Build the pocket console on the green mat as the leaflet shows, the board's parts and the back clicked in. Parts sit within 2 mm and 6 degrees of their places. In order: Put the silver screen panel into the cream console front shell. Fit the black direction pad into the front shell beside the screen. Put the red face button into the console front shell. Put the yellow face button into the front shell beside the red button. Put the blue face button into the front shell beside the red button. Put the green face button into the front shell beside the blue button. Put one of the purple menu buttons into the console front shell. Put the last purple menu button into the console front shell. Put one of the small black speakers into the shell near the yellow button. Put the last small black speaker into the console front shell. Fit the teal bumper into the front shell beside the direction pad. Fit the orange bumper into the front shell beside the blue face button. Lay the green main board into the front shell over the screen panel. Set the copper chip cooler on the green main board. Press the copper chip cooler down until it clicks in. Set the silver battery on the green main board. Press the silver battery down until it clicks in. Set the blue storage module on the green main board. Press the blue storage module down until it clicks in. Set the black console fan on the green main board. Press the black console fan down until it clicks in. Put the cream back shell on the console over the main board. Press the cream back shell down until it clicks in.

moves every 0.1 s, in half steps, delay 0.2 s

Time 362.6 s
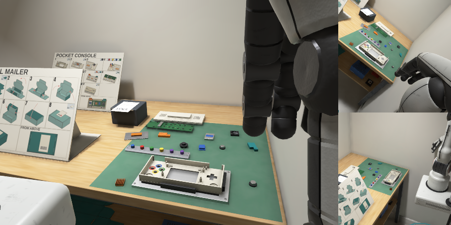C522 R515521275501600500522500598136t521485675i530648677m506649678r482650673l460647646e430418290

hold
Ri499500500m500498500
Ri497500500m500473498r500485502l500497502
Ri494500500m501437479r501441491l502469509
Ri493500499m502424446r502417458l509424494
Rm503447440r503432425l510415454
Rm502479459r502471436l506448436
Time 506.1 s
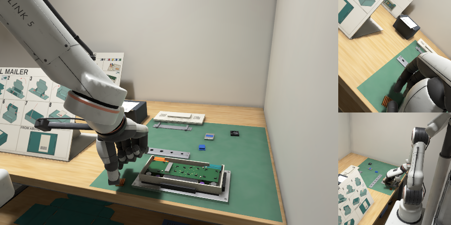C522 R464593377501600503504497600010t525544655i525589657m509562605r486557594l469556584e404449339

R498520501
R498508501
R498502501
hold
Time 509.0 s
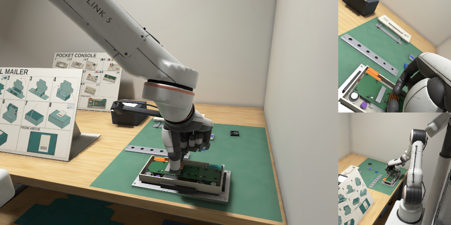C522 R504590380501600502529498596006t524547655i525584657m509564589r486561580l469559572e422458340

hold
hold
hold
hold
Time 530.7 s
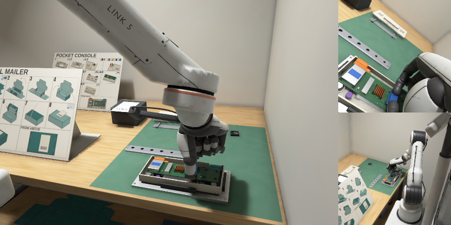C522 R512591377502600502529497596007t524546655i526583657m509564589r486560579l469560572e428462339

R501498502504506505500
R500502500
hold
R498502501
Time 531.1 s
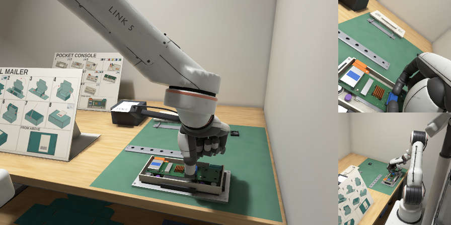C522 R513591377500600504531496595007t524546655i526583657m509564589r486560579l469560572e428463339

R498502501
hold
hold
hold
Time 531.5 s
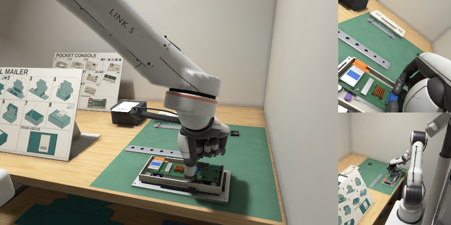C522 R513592377499600504532496595006t524546655i526583657m509564589r486560579l469560572e429463339

Rt500505498i500496498
Rt500499500i500499500
Ri500501500
Rt500498500i500502500
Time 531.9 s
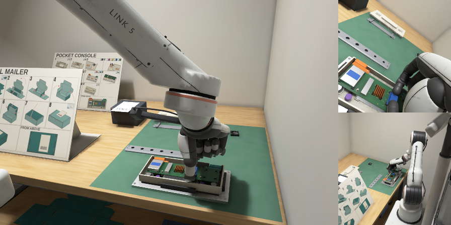C522 R513592377500600504531496595007t524546655i526583657m509564589r486560579l469560572e429463339

Rt500497500i500503500
Rt500499500i499504500m500498505r500498503l500499502
Rt500501500i499503499m500499508r500497509l501497507
Rt500502500m500499508r500498508l501498505
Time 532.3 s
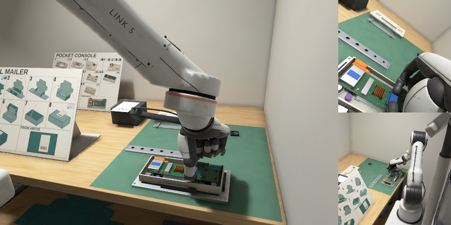C522 R513592377500600504531496595010t524543655i526586657m509564590r486560580l469559573e429463339

R498494501m500500509l501498507
R498488501m500499507r500500503l501499506
R502488510m500499505r500500503l501499505
R510496526500502496500m499500503r500500503
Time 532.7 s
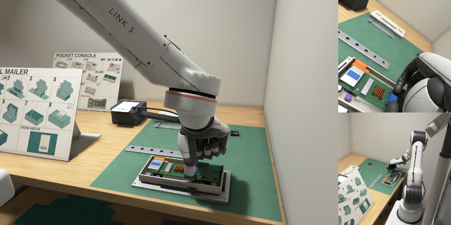C522 R513591377500600504531496595009t524545655i525588657m509562602r486557589l470556582e428463339

R511502528m499500502r500500503l500500501
R503506514m500500502r500500503l500500501
R498506501
R496508495i500499500
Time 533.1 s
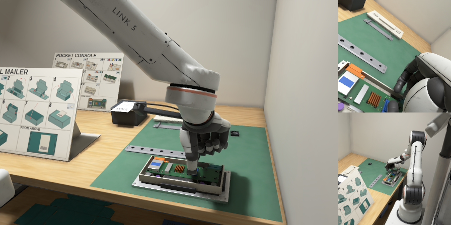C522 R515591382501600504532496595008t524545655i525588657m509561605r486557593l470556584e429463341

R496512495
R497520497
R497528497
R495536498t500497504
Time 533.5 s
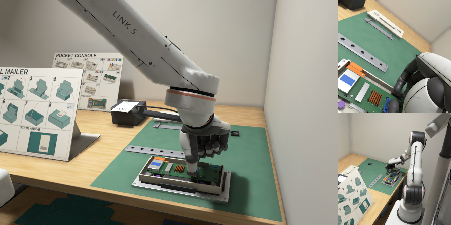C522 R515592381502600504532496595006t525548652i525588657m509561605r486557594l470556585e429464341

R496538500t499496505
Rt499495506
R495528504t498493508
R496514506t498492509
R498504507502498499500t498491510
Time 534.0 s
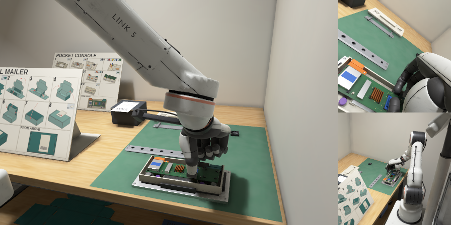C522 R515594380502600503533496594003t525550648i525587656m509561605r486557594l470556585e430464340

R498498507t499490510
R497496503t498491508
R498496501t498492506
R497490499
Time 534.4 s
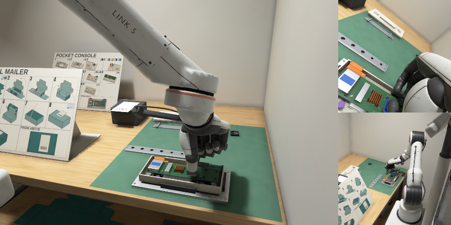C522 R515592382502600503532496595006t525547655i525587657m509561605r486557594l470556585e429463341

R499482498t499494503
R499482498t500498499
Rt501505495
R498494501t502506495
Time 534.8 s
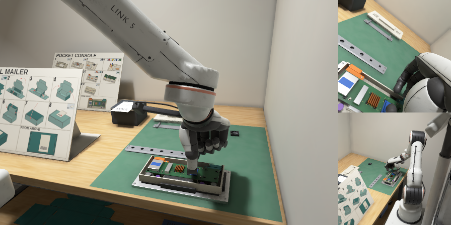C522 R515589382502600504532495595014t523539661i525587657m509561605r486557594l470556585e427462341

hold
R498498501
R505500513t500496499i499505500
R520500533499498498500
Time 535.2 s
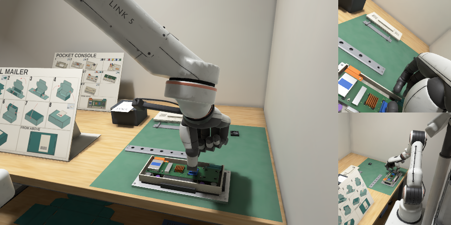C522 R515588382502600504532495595008t524545655i525587657m509561605r486557594l470556585e427462341

R537502556499496496500
R549504575498496494500
R556504586498494494500
R560502590497494493500
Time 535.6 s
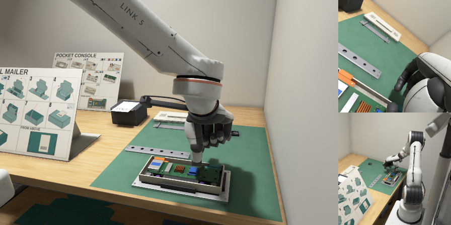C522 R520588389503600504530495595015t524541655i524592657m509561605r486557594l470556585e430465344

R559502589499496492500
R559500589499496492500
R560502590499494492500
R560502590501494491500
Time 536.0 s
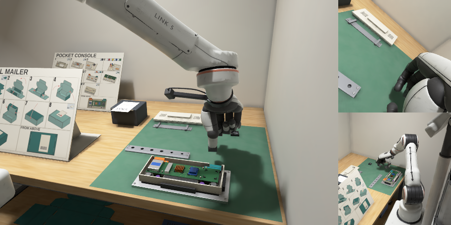C522 R533589408506600501526497596015t524541655i524592657m509562605r486557594l470556585e438474353

R558502587501494491500
R555502579501496491500
R548502571501496491500
R541504561502496493500
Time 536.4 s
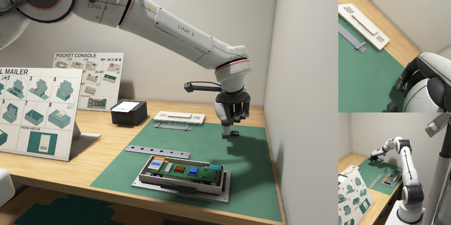C522 R548590430511599500521498598015t524541655i524592657m509562605r486557594l470556585e448495365

R535508551502496493500
R524508533
R510502513501500497500
hold
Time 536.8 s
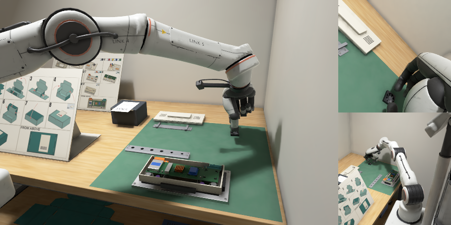C522 R556592441514599500518498598015t524541655i524592657m509562605r486557594l470556585e452510370

hold
hold
hold
hold
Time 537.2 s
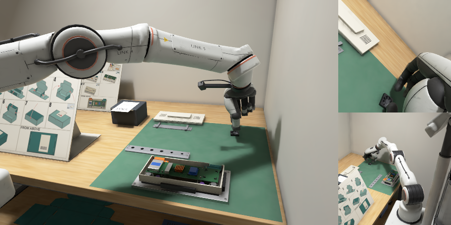C522 R557592443515599500518497598015t524541655i524593657m509562605r486557594l470556585e452514370

R499496496
hold
hold
R497500499
R496516500
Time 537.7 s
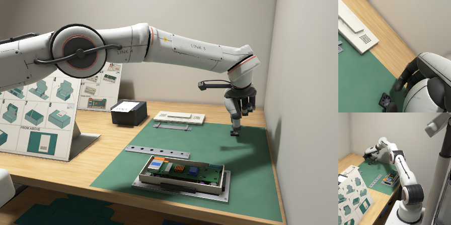C522 R557592443515599500518497598015t524541655i524593657m509562605r486557594l470556585e452514370

R496532500
R497532499
R499520498
R497506499
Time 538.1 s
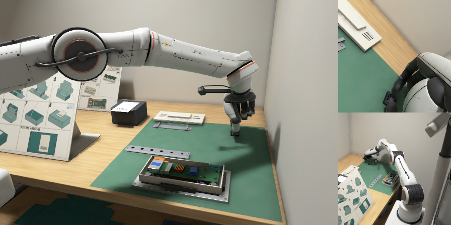C522 R557598443515599500518497598015t524541655i524593657m509562605r486557594l470556585e453516371

hold
R497496499
hold
Rt500506500i500497500
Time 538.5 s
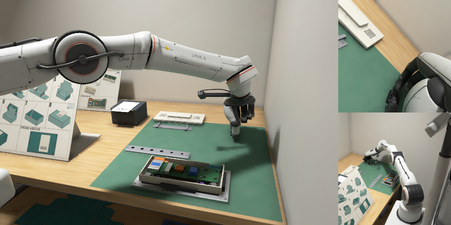C522 R557599443515599500518497598015t524541655i524593657m509562605r486557594l470556585e453517371

Rt500508500i501495500
Ri501495500
Rt500498500i500499500
Rt500500498i500496498m500500499r500500499l501500499
Rt501504497i501494497m500500496r500500496l501500496
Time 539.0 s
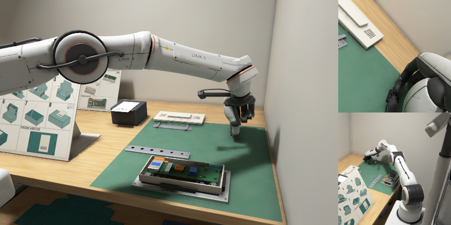C522 R557599443515599500518497598009t524545655i525590658m509561605r486557594l470556585e453517371

R497494499t501507497i501493496m500499495
R497482499i501493497m500500495r500500496l501501496
R497468497m500500495r500500496l501501496
R491456482500502500500t500504499i500496499m500500495r500500496
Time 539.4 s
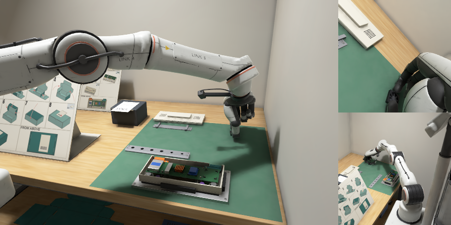C522 R557598443515599500518497598005t525547653i525586655m509561601r486557590l470556581e453517371

R481452462i500497500m500500496r500501496l500501497
R470462441500504500500t499499503i499500503m499501509r499500507l500499507
R467482438t499500503i499499503
R480494465t499502502i500498502
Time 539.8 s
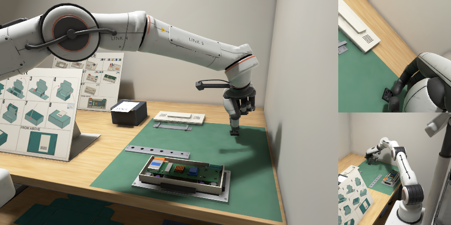C522 R554589436515599500520497598000t525552652i526581655m509561597r486557587l470557579e449499366

Rt500504500i501495500r500500502
Rt500505500i500495500m500500501
R500498504499500498500t500496500i499504499
R507500523499496492500t500489500i498511499
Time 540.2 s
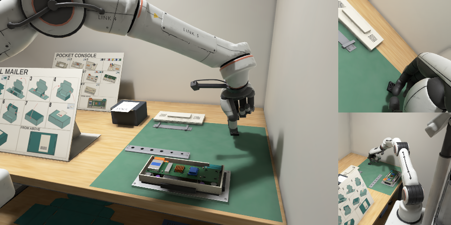C522 R551589431515599500520497598000t524555654i526578657m509562605r486557594l470556585e448494364

R516506545499492486500t500485501i498514500
R520516556497490482500t500490500i499509500
R520518555497490482500i500504500
R511510534i500501500
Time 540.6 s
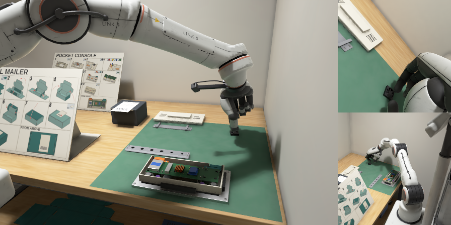C522 R554590438522598500516497599012t524543655i525590656m509562606r486557594l470556585e448497367

hold
hold
hold
R499516498
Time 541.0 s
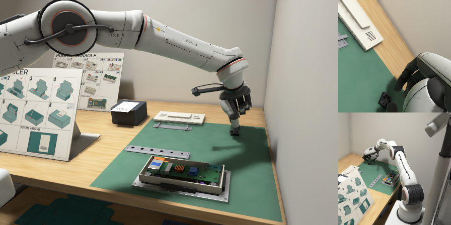C522 R557592444528596499513497599015t524540654i525592656m509562606r486557594l470556585e449503371

R499534498499500498500
R499534498
R497518499
R497504499
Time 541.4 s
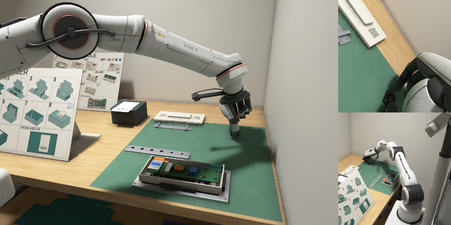C522 R557597444528596499513497599015t524540654i525592656m509562606r486557594l470556585e449505371

hold
R497498499
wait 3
Rt500506500i500495500
hold
Ri500495500
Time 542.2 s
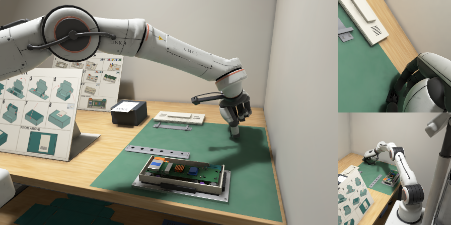C522 R557599444529596499513497599015t524540654i525592656m509562606r486557594l470556585e450506371

Rt500498500i500499500
Rt501500499i501496498m500500499r500500499l500500499
Rt501503498i501494497m500500496r500500496l500500496
Rt501507498i501492497m500500495l501500496
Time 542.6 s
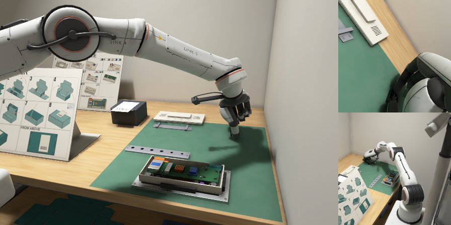C522 R557599444529596499513497599010t524544654i525589657m509561605r486557594l470556585e450506371

Rm500500495r500500496l501501496
Rm500500495r500500496l501501496
Rm500500496r500501496
R497496499t501508497m500500496r500501496l500501497
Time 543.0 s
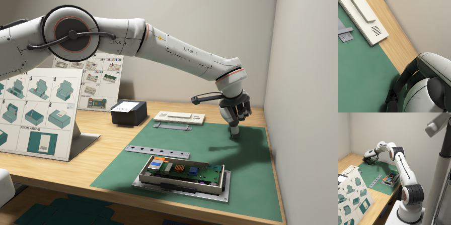C522 R557599444529596499513497599010t524543655i525588657m509561599r486557589l470556580e450506371

Rm500500496r500501496l500501497
R499492498m500500496r500501496l500501497
R499490498m500501496r500501496l500501497
R497484499
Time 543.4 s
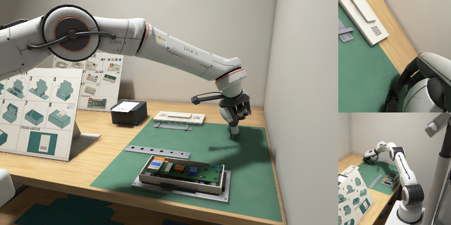C522 R557598444529596499513497599010t524544655i525588657m509561593r486558583l469558575e450505371

R497476499m500502498r499502498l500501498
R494464490
R484458472500502500500
R473462448502504499500m500501499r500502499
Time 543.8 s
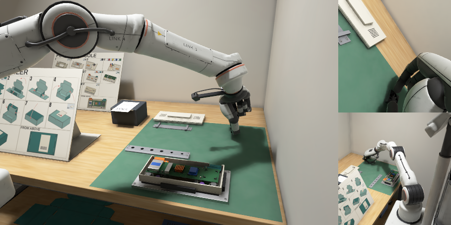C522 R557595444529596499513497599011t524544655i525588657m509563590r486559580l469559573e449504371

R462476427500506500500
R456488412500506500500
R453494409501506502500
R453496409499506503500
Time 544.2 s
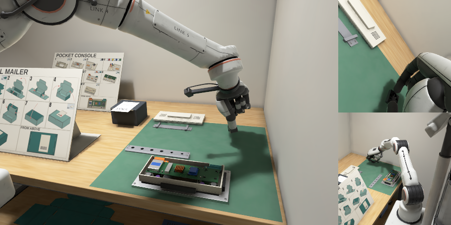C522 R551589431530595499516496599011t524544655i525588657m509564589r486561579l469559572e444489366

R455496413497506503500
R454496411498506501500
R456496410498506501500
R455496408499506503500
